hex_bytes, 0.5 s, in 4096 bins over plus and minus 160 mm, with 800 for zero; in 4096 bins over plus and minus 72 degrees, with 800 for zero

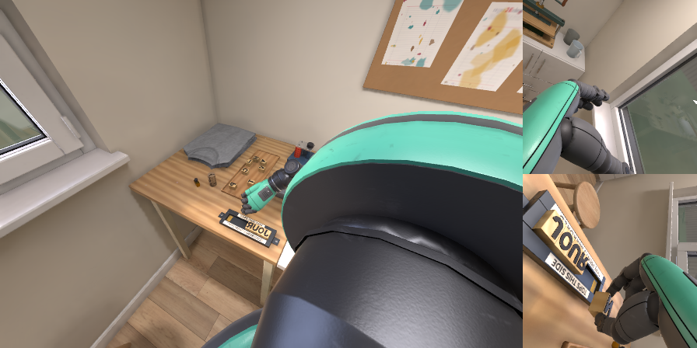R -34 540 410, -50 77 38, -60 1 -80, 14, tips 15 27 124, 15 67 125, 7 45 63, -10 43 56, -22 42 51. L -533 -18 -235, -89 24 38, 36 -14 92, 96, tips 15 12 123, 21 -106 124, 4 -106 125, -13 -107 122, -28 -104 102. Base. Head -52 42. Camera 607, 2 68 73, 100 -3 0

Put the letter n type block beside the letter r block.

8AD9967D27847FE75DFEE800800800800800800800800800800800800800800800800800800800800800000800800800800800800800800800800800800800800800800800800800800
